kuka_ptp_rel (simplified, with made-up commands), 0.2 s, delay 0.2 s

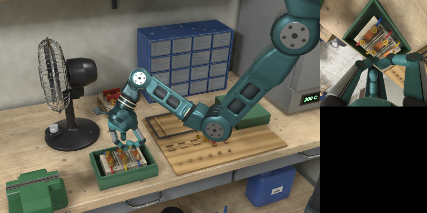R joints -12 20 97 34 -94 130, 492 153 109, 0 0 -100, -30 -95 0, 12, tips 0 8 150, 15 9 118, -15 9 118. Torso joints 824. Base. Camera -112 836 833, 48 -70 -53, -82 -57 2

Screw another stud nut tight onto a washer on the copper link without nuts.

PTP_REL {A1 0.32, A2 -0.41, A3 0.65, A4 -0.06, A5 -0.11, A6 0.27}
GRIP(10.0)
